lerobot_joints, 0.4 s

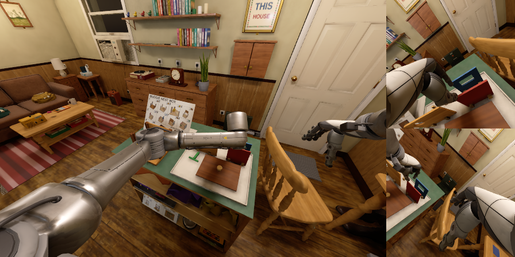R joints 40 83 -16 118 -106 83 -139, 535 -345 345, 0 0 -100, 100 0 0, 104, tips 9 -10 133, 25 112 135, 7 113 135, -11 113 131. L joints 69 17 -67 89 30 -80 73, 704 -112 192, 8 -2 -100, -98 19 -8, 10, tips 15 -32 134, 17 -69 136, 7 -47 80, -11 -43 71. Torso joints 784. Base. Head 11 37. Camera 141 14 677, 78 16 -61, 20 -98 0
{"right_j1.pos": 40.0, "right_j2.pos": 83.0, "right_j3.pos": -15.7, "right_j4.pos": 117.6, "right_j5.pos": -106.0, "right_j6.pos": 82.8, "right_j7.pos": -138.9, "right_grip.pos": 100, "right_thumb_x.pos": 8.8, "right_thumb_y.pos": -10.0, "right_thumb_z.pos": 133.1, "right_index_x.pos": 24.9, "right_index_y.pos": 112.2, "right_index_z.pos": 134.9, "right_middle_x.pos": 6.5, "right_middle_y.pos": 112.7, "right_middle_z.pos": 135.3, "right_ring_x.pos": -11.4, "right_ring_y.pos": 113.1, "right_ring_z.pos": 131.4, "left_j1.pos": 69.1, "left_j2.pos": 16.9, "left_j3.pos": -67.4, "left_j4.pos": 89.0, "left_j5.pos": 30.2, "left_j6.pos": -79.9, "left_j7.pos": 72.7, "left_grip.pos": 10, "left_thumb_x.pos": 15.4, "left_thumb_y.pos": -31.7, "left_thumb_z.pos": 134.5, "left_index_x.pos": 16.5, "left_index_y.pos": -69.2, "left_index_z.pos": 135.6, "left_middle_x.pos": 7.0, "left_middle_y.pos": -46.8, "left_middle_z.pos": 79.9, "left_ring_x.pos": -10.7, "left_ring_y.pos": -43.4, "left_ring_z.pos": 71.3, "t1.pos": 784.3, "forward.pos": 0.0, "left.pos": 0.0, "turn_left.pos": 0.0, "pan.pos": 11.4, "tilt.pos": 37.2}

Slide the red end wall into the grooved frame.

{"right_j1.pos": 40.1, "right_j2.pos": 82.9, "right_j3.pos": -15.7, "right_j4.pos": 117.6, "right_j5.pos": -106.1, "right_j6.pos": 82.8, "right_j7.pos": -138.8, "right_grip.pos": 100, "right_thumb_x.pos": 8.8, "right_thumb_y.pos": -9.9, "right_thumb_z.pos": 133.1, "right_index_x.pos": 24.9, "right_index_y.pos": 112.2, "right_index_z.pos": 134.9, "right_middle_x.pos": 6.5, "right_middle_y.pos": 112.7, "right_middle_z.pos": 135.4, "right_ring_x.pos": -11.4, "right_ring_y.pos": 113.0, "right_ring_z.pos": 131.4, "left_j1.pos": 68.2, "left_j2.pos": 12.2, "left_j3.pos": -69.6, "left_j4.pos": 84.0, "left_j5.pos": 26.9, "left_j6.pos": -77.3, "left_j7.pos": 74.1, "left_grip.pos": 10, "left_thumb_x.pos": 14.9, "left_thumb_y.pos": -30.9, "left_thumb_z.pos": 134.1, "left_index_x.pos": 16.4, "left_index_y.pos": -69.2, "left_index_z.pos": 135.6, "left_middle_x.pos": 7.0, "left_middle_y.pos": -46.7, "left_middle_z.pos": 79.9, "left_ring_x.pos": -10.7, "left_ring_y.pos": -43.6, "left_ring_z.pos": 71.3, "t1.pos": 784.9, "forward.pos": 0.0, "left.pos": 0.0, "turn_left.pos": 0.0, "pan.pos": 11.3, "tilt.pos": 37.3}
